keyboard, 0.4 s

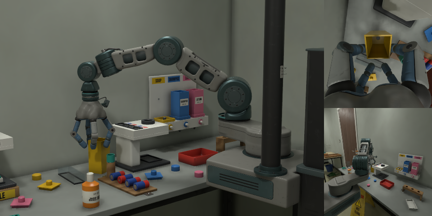R -253 417 1727, 0 100 0, 29 0 -96, 55, tips 0 -48 157, 49 0 157, 0 27 152, -26 0 152. Base. Camera 528, 0 16 99, 100 1 0

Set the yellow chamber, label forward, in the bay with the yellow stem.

> r13 w2 x15
